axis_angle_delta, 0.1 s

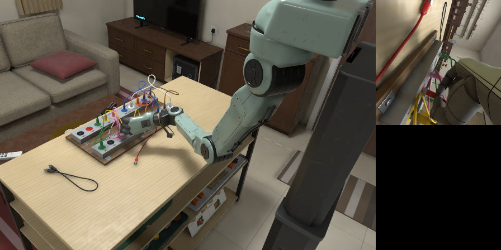R 733 -126 84, 93 -7 -37, 10 99 4, 0, tips 23 43 129, 25 65 131, 8 53 78, -14 51 69. Base. Camera -118 680 931, 43 -69 -58, -81 -58 9

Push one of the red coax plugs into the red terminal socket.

position: 0.0 0.0 -0.3; gripper: 0.0; thumb: 0.2 1.7 -1.0; index: 0.3 -1.7 -1.1; middle: 0.0 0.0 0.3; ring: 0.0 0.0 0.2
base: 0.0 0.0 0.0
